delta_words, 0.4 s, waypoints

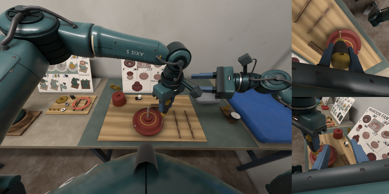R 191 246 332, -88 28 38, 29 -32 90, 50. L 80 324 273, 0 100 1, -83 0 -55, 32. Base. Head 0 45. Camera 1337, 0 70 71, 100 0 0

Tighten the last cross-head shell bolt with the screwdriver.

R away 1 L left 1 down 4 tipnear 1 cw 51 close 14 B500500500 E497500
